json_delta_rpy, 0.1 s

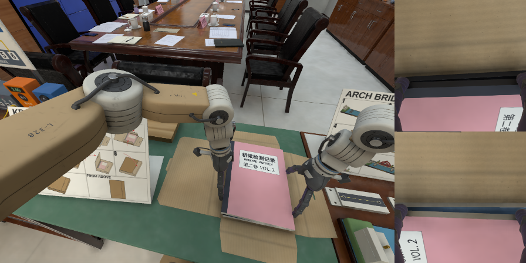R 405 -235 35, 0 14 -99, -100 2 0, 126, tips 0 -73 147, 0 76 146. L 404 -11 37, -2 -18 -98, 100 -2 -2, 126, tips 0 77 145, 0 -72 147. Base. Head 13 46. Camera 102 16 566, 68 15 -72, 22 -98 0

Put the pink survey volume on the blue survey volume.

{"right": {"position": {"x": 2.5, "y": -1.1, "z": 0.4}, "rotation": {"roll": 0.3, "pitch": 0.0, "yaw": 0.4}, "grip": 0.93, "index": {"index_x": 0.0, "index_y": -1.0, "index_z": 0.6}}, "left": {"position": {"x": -0.1, "y": -2.0, "z": -0.3}, "rotation": {"roll": -0.2, "pitch": -0.4, "yaw": 1.0}}}
